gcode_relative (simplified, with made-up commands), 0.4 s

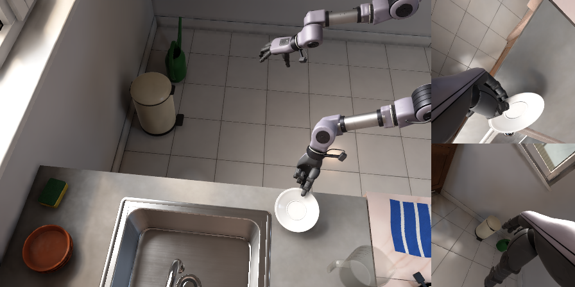R 509 -170 919, 7 -17 -98, 99 -10 9, 96, tips 15 -12 123, 26 105 124, 5 106 125, -16 106 122, -40 102 103. L 375 428 924, 28 89 -36, 11 34 93, 0, tips 15 -43 123, 21 -55 125, 5 -55 124, -12 -41 57, -27 -39 52. Base. Camera 609 969 2104, 7 -51 -86, -99 -14 0

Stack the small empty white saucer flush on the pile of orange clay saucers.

T2 G91 G1 X1.4 Y-1.0 Z51.3 A4.6 B-1.7 C-0.6 S0.0
T2 M100 (ring) -0.2 -1.1 -1.4
T2 M100 (little) -0.2 -0.9 -0.6
